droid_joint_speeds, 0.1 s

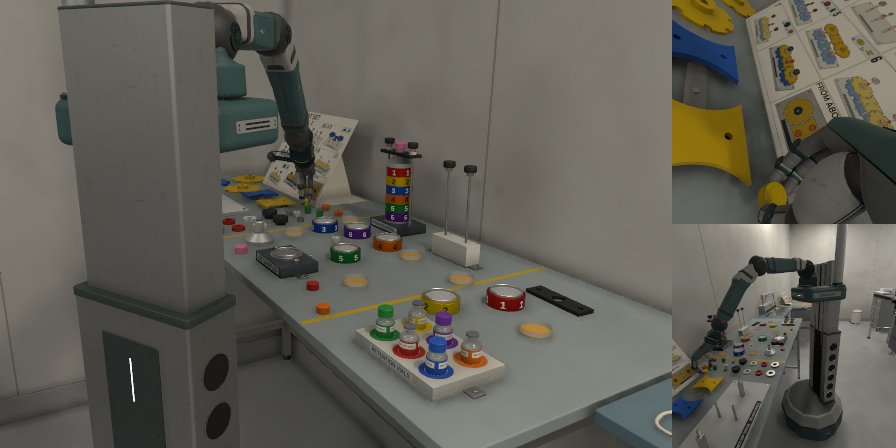R joints -18 81 62 0 0, 720 233 32, 0 0 -100, 95 31 0, 18, tips 15 30 124, 24 63 125, 7 63 125. Torso joints 848. Base. Camera -742 -731 444, 83 48 -27, 51 -86 1

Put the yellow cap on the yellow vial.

[0.08, -0.67, 0.80, -0.10, -0.04, 0.97, 0.000, 0.000, 0.000, 0.000, 0.000, 0.000, 0.000, 0.000, 0.000, -0.001, 0.000, 0.000, 0.00]
